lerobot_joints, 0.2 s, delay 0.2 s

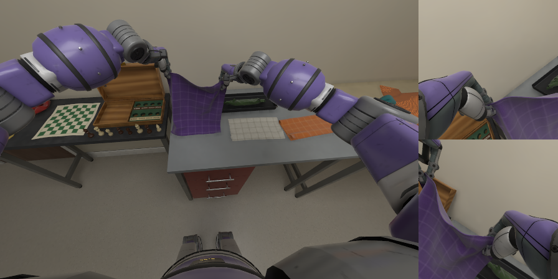R joints 69 38 -67 88 37 -47 51, 609 -108 1057, 26 20 -95, 95 13 28, 0, tips 14 41 125, 25 48 125, 7 49 126, -10 43 56. L joints 88 35 -82 81 50 -51 49, 634 115 1111, 21 -10 -97, -96 14 -22, 0, tips 18 -39 125, 23 -50 125, 6 -43 123, -11 -43 56. Torso joints 541. Base. Head -5 55. Camera 73 -6 1425, 57 -5 -82, -9 -100 0
{"right_j1.pos": 69.1, "right_j2.pos": 37.5, "right_j3.pos": -67.4, "right_j4.pos": 87.9, "right_j5.pos": 37.0, "right_j6.pos": -47.4, "right_j7.pos": 50.9, "right_grip.pos": 0, "right_thumb_x.pos": 14.1, "right_thumb_y.pos": 40.6, "right_thumb_z.pos": 124.5, "right_index_x.pos": 25.0, "right_index_y.pos": 47.9, "right_index_z.pos": 124.9, "right_middle_x.pos": 7.0, "right_middle_y.pos": 48.7, "right_middle_z.pos": 126.1, "right_ring_x.pos": -9.8, "right_ring_y.pos": 42.7, "right_ring_z.pos": 56.1, "left_j1.pos": 87.7, "left_j2.pos": 35.2, "left_j3.pos": -82.3, "left_j4.pos": 80.9, "left_j5.pos": 50.2, "left_j6.pos": -50.7, "left_j7.pos": 49.2, "left_grip.pos": 0, "left_thumb_x.pos": 17.9, "left_thumb_y.pos": -39.2, "left_thumb_z.pos": 124.7, "left_index_x.pos": 22.5, "left_index_y.pos": -49.8, "left_index_z.pos": 125.5, "left_middle_x.pos": 5.8, "left_middle_y.pos": -42.6, "left_middle_z.pos": 122.6, "left_ring_x.pos": -10.7, "left_ring_y.pos": -42.7, "left_ring_z.pos": 55.8, "t1.pos": 541.2, "forward.pos": 0.0, "left.pos": 0.0, "turn_left.pos": 0.0, "pan.pos": -4.9, "tilt.pos": 54.9}

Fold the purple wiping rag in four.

{"right_j1.pos": 67.7, "right_j2.pos": 35.0, "right_j3.pos": -67.1, "right_j4.pos": 82.5, "right_j5.pos": 33.2, "right_j6.pos": -42.1, "right_j7.pos": 50.5, "right_grip.pos": 0, "right_thumb_x.pos": 18.3, "right_thumb_y.pos": 70.1, "right_thumb_z.pos": 110.3, "right_index_x.pos": 18.9, "right_index_y.pos": 34.4, "right_index_z.pos": 118.5, "right_middle_x.pos": 3.8, "right_middle_y.pos": 32.6, "right_middle_z.pos": 116.5, "right_ring_x.pos": -9.8, "right_ring_y.pos": 42.8, "right_ring_z.pos": 56.1, "left_j1.pos": 85.1, "left_j2.pos": 34.1, "left_j3.pos": -82.6, "left_j4.pos": 77.0, "left_j5.pos": 46.6, "left_j6.pos": -44.5, "left_j7.pos": 49.6, "left_grip.pos": 0, "left_thumb_x.pos": 18.1, "left_thumb_y.pos": -69.5, "left_thumb_z.pos": 110.3, "left_index_x.pos": 19.2, "left_index_y.pos": -33.9, "left_index_z.pos": 118.6, "left_middle_x.pos": 4.3, "left_middle_y.pos": -34.6, "left_middle_z.pos": 117.7, "left_ring_x.pos": -10.8, "left_ring_y.pos": -42.7, "left_ring_z.pos": 55.7, "t1.pos": 541.1, "forward.pos": 0.1, "left.pos": -0.1, "turn_left.pos": 0.0, "pan.pos": -4.9, "tilt.pos": 54.9}
